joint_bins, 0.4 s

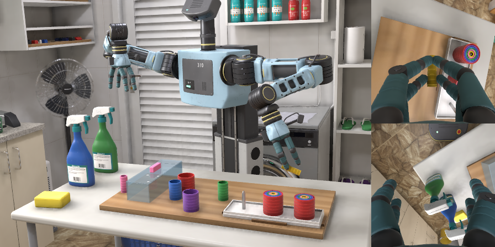R joints 112 52 -83 117 114 -105 -21, 373 -170 1168, 0 0 -100, 0 100 0, 112, tips 19 -66 131, 19 66 131, -19 66 131, -19 -66 131. L joints 84 118 -94 121 -118 88 48, 245 603 981, -11 44 -89, 75 63 22, 0, tips 18 5 131, 19 -7 131, -19 -17 131, -19 13 131. Torso joints 736. Base. Camera 1339 1514 1414, -59 -78 -21, -79 61 -4

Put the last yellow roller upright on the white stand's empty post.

128 128 128 128 128 128 128 255 128 128 128 128 128 128 128 128 128 128 128 128 142 134 125 122 149 103 155 0 128 128 128 128 128 128 128 128 128 128 128 128 128 128 128 128
